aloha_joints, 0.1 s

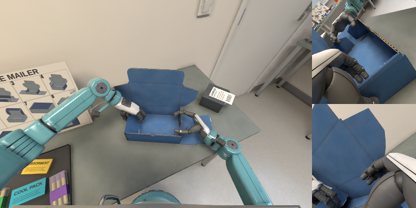R joints -3 13 -6 95 106 -42 -15, 430 -91 81, 8 99 -11, 99 -7 9, 61, tips 15 9 124, 21 85 125, 4 85 125. L joints 47 29 -49 86 78 -74 -57, 462 108 46, 0 0 -100, 5 100 0, 41, tips 16 -21 124, 21 -76 125, 4 -78 125. Torso joints 312. Base. Head 0 52. Camera 139 1 581, 62 0 -79, 0 -100 0
[0.818, 0.511, -0.853, 1.506, 1.354, -1.296, -0.991, 0.43, 0.016, -0.021, 0.124, 0.021, -0.076, 0.125, 0.004, -0.078, 0.125, -0.049, 0.228, -0.103, 1.654, 1.851, -0.732, -0.262, 0.64, 0.015, 0.009, 0.124, 0.021, 0.085, 0.125, 0.004, 0.085, 0.125, 0.312, 0.000, 0.000, 0.000, 0.000, 0.908]

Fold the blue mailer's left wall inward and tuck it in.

[0.821, 0.503, -0.851, 1.462, 1.360, -1.289, -1.029, 0.29, 0.016, -0.029, 0.123, 0.021, -0.068, 0.125, 0.004, -0.074, 0.125, -0.037, 0.224, -0.101, 1.607, 1.863, -0.747, -0.266, 0.65, 0.008, 0.008, 0.123, 0.021, 0.085, 0.125, -0.002, 0.088, 0.125, 0.311, 0.000, 0.000, 0.000, 0.000, 0.908]
